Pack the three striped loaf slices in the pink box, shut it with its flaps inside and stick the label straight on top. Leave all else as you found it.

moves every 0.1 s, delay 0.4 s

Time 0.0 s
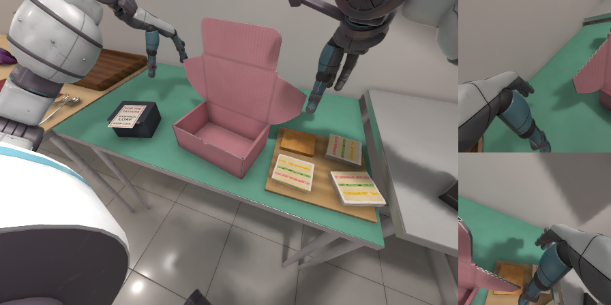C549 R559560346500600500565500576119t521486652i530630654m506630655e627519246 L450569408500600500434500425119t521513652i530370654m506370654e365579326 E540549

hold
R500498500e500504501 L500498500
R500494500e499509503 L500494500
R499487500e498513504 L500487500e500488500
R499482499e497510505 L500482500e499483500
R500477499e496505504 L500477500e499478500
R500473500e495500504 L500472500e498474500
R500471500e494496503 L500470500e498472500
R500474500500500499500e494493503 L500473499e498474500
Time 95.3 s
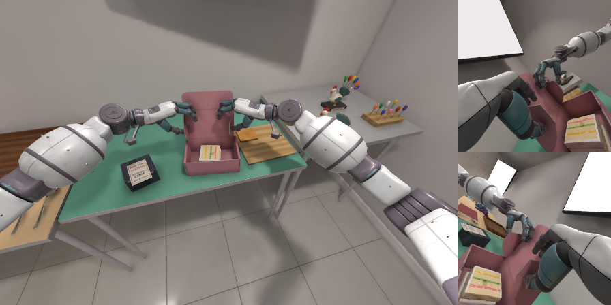C546 R502612400443576532427436523057t522520653i530597655m506598655e625609296 L458613398554576536429564471057t523480653i530403654m505402654e363596272 E492546

R510465491 L491465490t499502500
R507473494 L493474493
R505484497t500499500 L495483497
R502493500
L500497501
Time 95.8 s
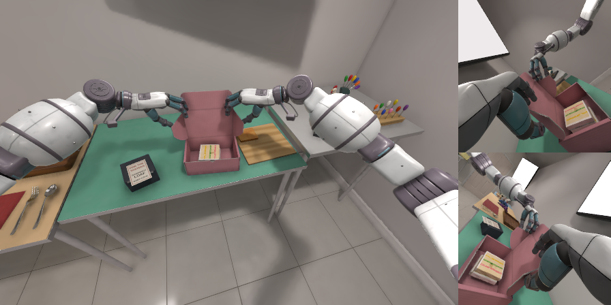C546 R511604401454584527414450510058t522519654i530597655m506598655e627598301 L449604397543585531415550483058t522481653i530403654m505402654e360584277 E492546

hold
hold
hold
R497496500499504500500t500504500i500496500m500496500 L497500501497497501500t500496500i500503500m500503500
R493491500498509500500t500507500i500493500m500492500 L493500502493494501500t500497500i500501500m501500500
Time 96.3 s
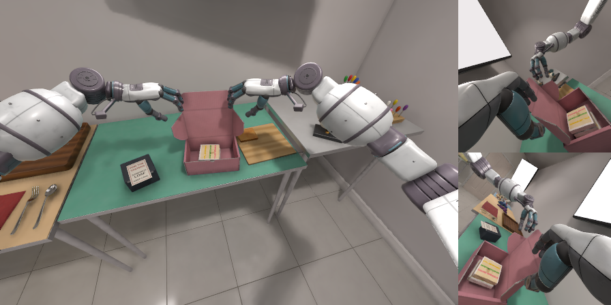C546 R514595399454584527414450510059t521518653i530597655m506598655e630595302 L447596395543585530415550483059t522482653i530403654m505402654e358581276 E492546

R488482499497517499500t500510500i500490500m500490500 L486498504489489502500t500490499i500506500m501503500e492480498
R484477497496522499500t500509500i500495500m500494500 L482498504485485503500t500498500i500502500m500502500
R481472497496525499500t500503500i500495500m500495500e495494508 L479496505483483504500t500496500i500504500
R480472497496526500500t500503500e484505512 L480498505481482504500t500503500i500499500m500502500
R478473500496528501500t500503499i500496499m500497499 L480500508481482503500
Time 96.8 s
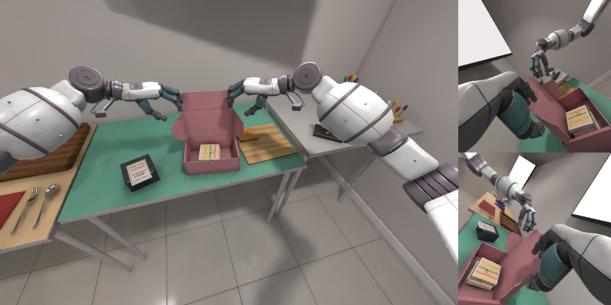C546 R512594399455585528415450516052t522522653i530594655m506594655e630593302 L446596396541586528415548477055t522479653i530404655m506404654e358579276 E492546

R474473504498530502500t499500500i500499500m500499500 L482502509482482502500i500499500
R469479508500532503500t500501500 L488506508484482500500
R464485512504533506500 L495509507487484497500
R461490516507532507500 L501512507490486494500
R459495518508532508500 L505515508491487493500
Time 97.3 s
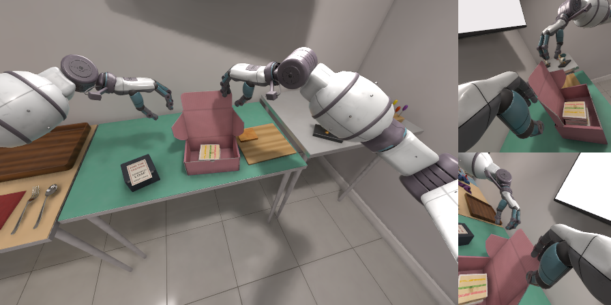C546 R504581399470588537429453553035t522530653i530585654m506586655e627591307 L436596398530595511425531442050t522477653i530407655m506407654e354567277 E492546

R462500517508529507500 L507516508492486492500e502502502
R470511512507523505500 L509518508491485491500
R481522508506515503500e466518499 L509519508491485491500
R492528503503508501500e487517494 L509517507492486492500
R499527501e499513492 L508514506494488494500
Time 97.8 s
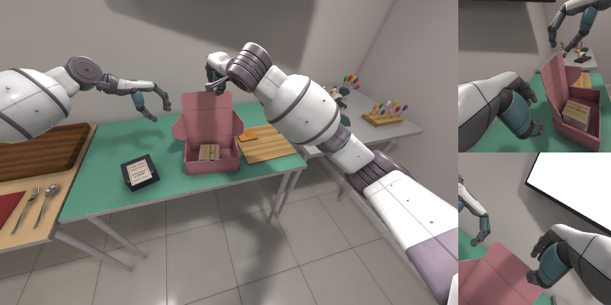C546 R488574406485583553471445578034t521531653i530585655m506585655e598601319 L434601401535594498445519419051t522478653i530407655m506407654e355565279 E492546

R501519500 L506508504496492496500
R500513500 L503506502497495497500
hold
hold
hold
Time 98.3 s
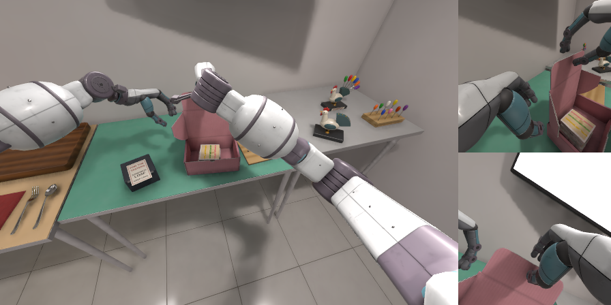C546 R480583410493579561493438578034t521531653i530585655m506585655e582610319 L438609405549587494468511406051t522478653i530407655m506407654e357567280 E492546

hold
R501500499t500501500i500499500m500498500
R501501499t500504500i500495500m500495500
R501501499t500505500i500495500m500494500 L500500500
Ri500495500m500494500
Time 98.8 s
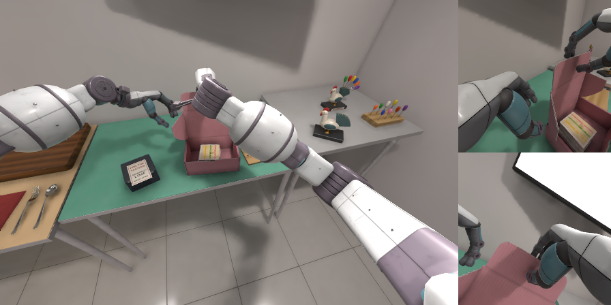C546 R480586411494579561492438578034t521531653i530585655m506585655e583611318 L439610406551586494473510404051t522478653i530407655m506407654e357567280 E492546

Rt500504500i500495500m500494500
Rt500504500i500495500m500494500
Rt500504500i500494500m500494500
Rt500504500i500494500m500494499
Rt500504500i500494500m500494499
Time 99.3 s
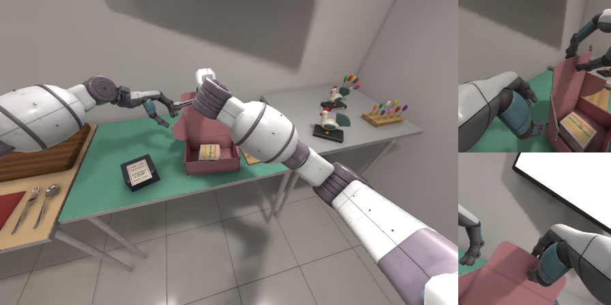C546 R480586410494579561492438578023t522536653i530579655m506578655e583612318 L439610406551586494473510404051t522478653i530407655m506407654e357567280 E492546

Rt500505500i500494500m500494500
R500500500501500500500t500502500i500494500m500495500
R500500497503500500500t500502499i500498499m500500499
R501502494505500501500t500507498i500496498m500500499
R501503488508500501500t500509497i500496498
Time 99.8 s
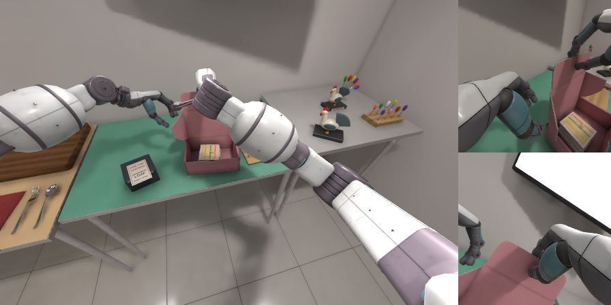C546 R480586410494579561492438578008t522541653i530571655m506569654e583612318 L439610406551586494473510404051t522478653i530407655m506407654e357567280 E492546

R502503484512501501500
R502505480515501501500i500495499m501497499e514517483
R502506479516500502500
R502507479516499502500
R502508480516500501500
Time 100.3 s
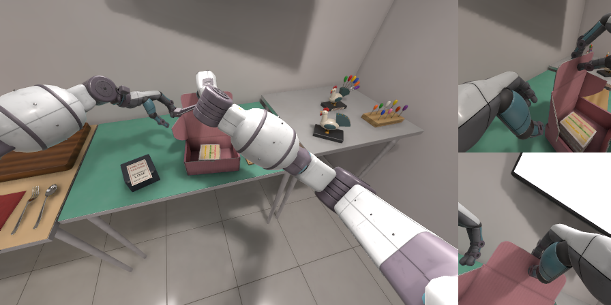C546 R480587407493573568493432573005t522542653i530569655m505568654e585614315 L439610406551586494473510404051t522478653i530407655m506407654e357567280 E492546

R502510481516500501500
R502512482517500501500e511517478
R501514482517500502500e511516478
R501516484517500502500
R501518486516500501500
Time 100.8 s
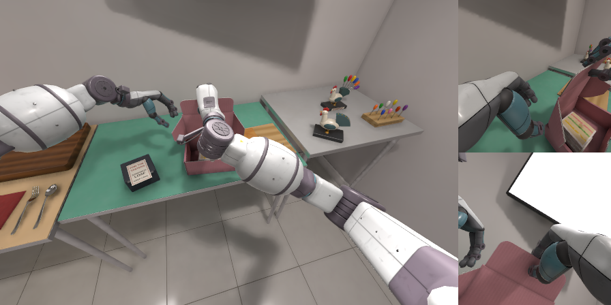C546 R481588398492553584496415553005t522542653i530569655m506567654e591623306 L439610406551586494473510404051t522478653i530407655m506407654e357567280 E492546

R501519489515500501500
R501517492511500501500t501505499i499494497
R500512496508500500500t501503500i499494497
R500508499m500496498
hold
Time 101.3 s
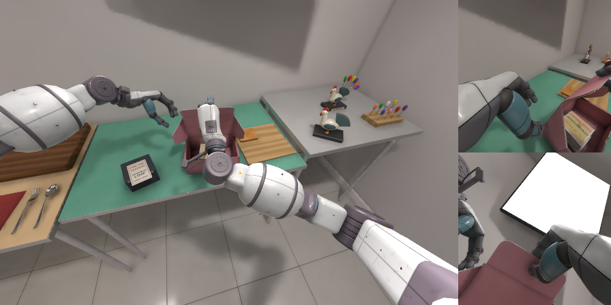C546 R482593390491527596498404527003t522545652i530569655m506568655e595631295 L439610406551586494473510404051t522478653i530407655m506407654e357567281 E492546

Ri500495499
hold
hold
R500505500501500500500
R500508499503500501500
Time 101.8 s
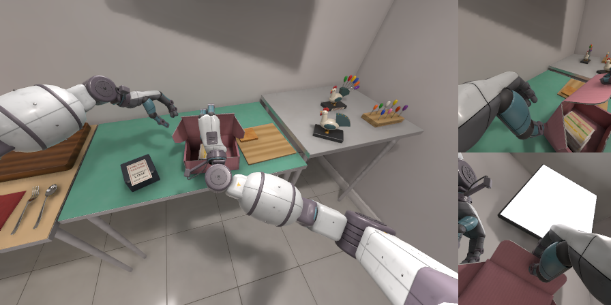C546 R483596388491518598499402518001t522547652i530568654m506568654e596633291 L439610406551586494473510404051t522478653i530407655m506407654e357567281 E492546

R500515497506500501500e501502496
R500520496508500501500e501503496
R500524497509500501500
R500526499509500501500
R499525502509500501500
R499525505508500500500
